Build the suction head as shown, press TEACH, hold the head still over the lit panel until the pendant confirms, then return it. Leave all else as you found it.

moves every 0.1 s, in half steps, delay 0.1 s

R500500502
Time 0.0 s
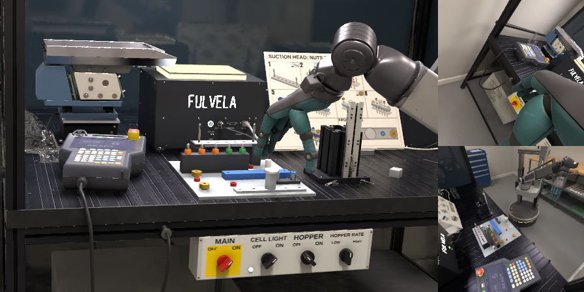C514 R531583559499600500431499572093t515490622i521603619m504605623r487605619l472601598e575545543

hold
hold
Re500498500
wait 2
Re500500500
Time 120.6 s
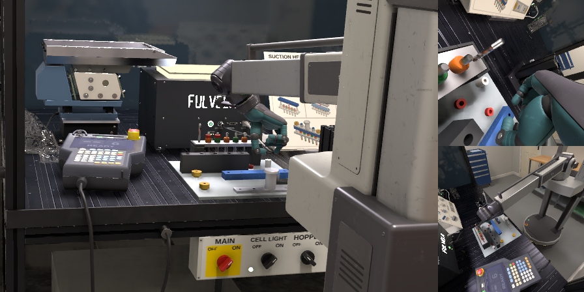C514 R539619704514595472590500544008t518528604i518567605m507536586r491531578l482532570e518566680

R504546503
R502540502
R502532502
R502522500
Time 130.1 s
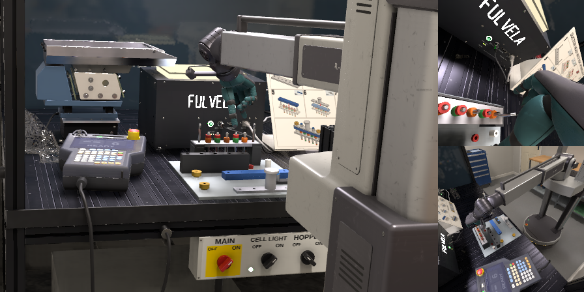C514 R518600723530595492525500597064t518491622i516603619m506536587r491531578l482532570e511549677

R505488495497492504500t498500500
R512486488495484507500
R518490481492476511500t499500500
R521496478489470512500
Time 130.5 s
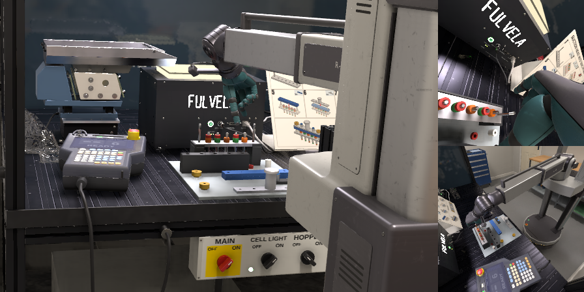C514 R519598722528596492519503598065t516490622i516603619m506536587r491531578l482532570e514546676

R521498476489468512500
R523498476489468514500
R523498476489468514500
R523498478489468514500
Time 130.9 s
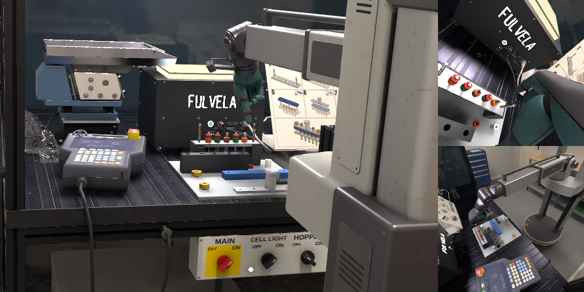C514 R523597716522597490495511599065t515490622i515603619m506536587r491531578l482532570e526543671

R518500479487468514500
R518502481487468514500
R518506483489468512500
R518510483489468512500
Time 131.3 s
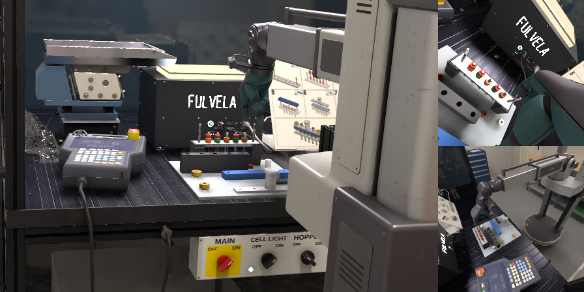C514 R527598712515598487471517594065t515490622i515603619m506536587r491531578l482532570e538542670

R518514483488470512500
R515534485490478510500
R513564486
R510574490
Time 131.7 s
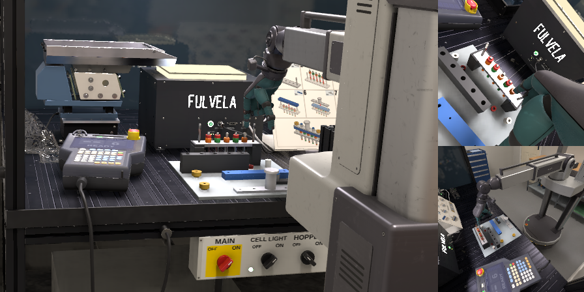C514 R530601708511598483451521585065t515490622i515603619m506536587r491531578l482532570e547545671

R505560495
R502536498500500500500
hold
hold
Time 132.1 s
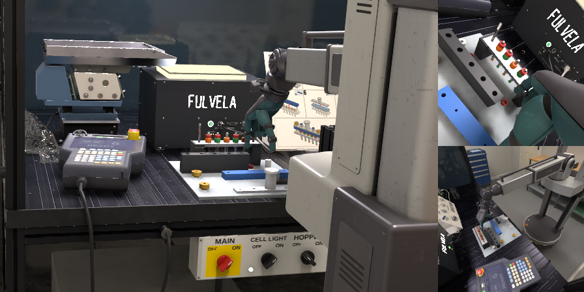C514 R531614706510598482450521584065t515490622i515603619m506536587r491531578l482532570e549556670

hold
R502520502
R502540502
R502546502
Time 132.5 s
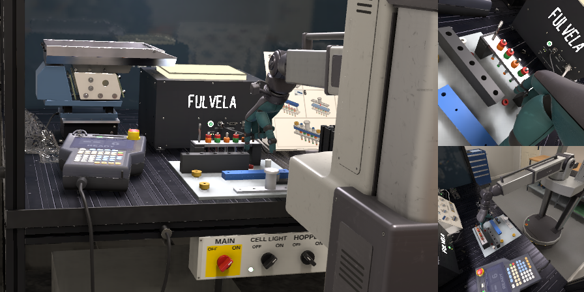C514 R531616706511598482450521584065t515490622i515603619m506536587r491531578l482532570e549557670

R502542500
R502530500
R500520500
hold
